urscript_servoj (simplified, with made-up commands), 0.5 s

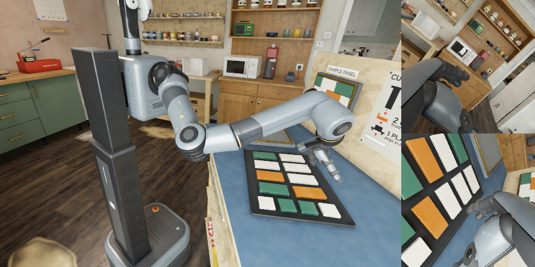R joints -38 52 66 93 85 -85 -88, 215 -757 140, 16 -47 -87, 78 60 -18, 96, tips 17 -13 122, 29 106 123, 6 107 125, -18 107 121. L joints -18 36 32 135 -118 40 -107, 493 276 316, 67 -73 -15, -74 -67 -7, 96, tips 17 13 122, 29 -106 123, 6 -107 125, -18 -107 121. Torso joints 687. Base. Camera -432 -787 509, 68 58 -45, 66 -75 2
right: servoj([-0.6630, 0.9034, 1.1493, 1.6300, 1.4917, -1.4779, -1.5439])
right: rq_move(0)
right: set_thumb([0.017, -0.013, 0.122])
right: set_index([0.029, 0.106, 0.123])
right: set_middle([0.006, 0.107, 0.125])
right: set_ring([-0.018, 0.107, 0.121])
left: servoj([-0.3117, 0.6316, 0.5529, 2.3553, -2.0556, 0.7039, -1.8607])
left: rq_move(0)
left: set_thumb([0.017, 0.013, 0.122])
left: set_index([0.029, -0.106, 0.123])
left: set_middle([0.006, -0.107, 0.125])
left: set_ring([-0.018, -0.107, 0.121])
set_torso([0.687])
set_base([0.000, 0.000, 0.0000])

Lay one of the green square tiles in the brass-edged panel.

right: servoj([-0.6676, 0.8942, 1.1560, 1.6257, 1.4743, -1.4621, -1.5371])
right: set_index([0.029, 0.106, 0.124])
left: servoj([-0.3120, 0.6312, 0.5527, 2.3555, -2.0565, 0.7040, -1.8601])
set_base([0.000, 0.000, 0.0002])
